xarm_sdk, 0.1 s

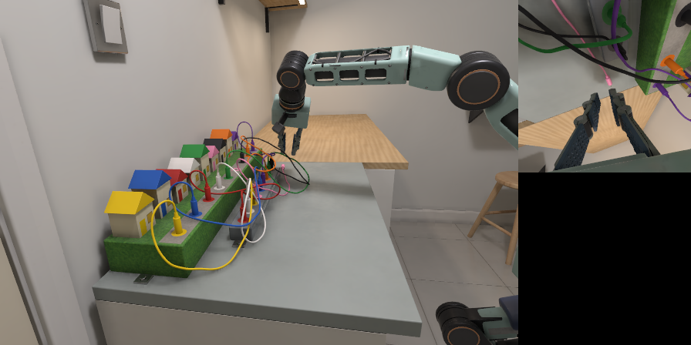R 669 -242 82, 13 -60 -79, 99 3 14, 21. Base. Camera 559 659 303, 21 -93 -31, -98 -21 -5
arm.set_servo_cartesian([669.3, -242.3, 82.2, 169.9, 36.5, 85.5])
arm.set_gripper_position(127)
base.move(0.0, 0.0, 0.0)

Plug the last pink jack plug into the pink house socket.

arm.set_servo_cartesian([679.0, -245.7, 69.1, 176.5, 42.9, 96.0])
base.move(0.0, -0.1, 0.0)
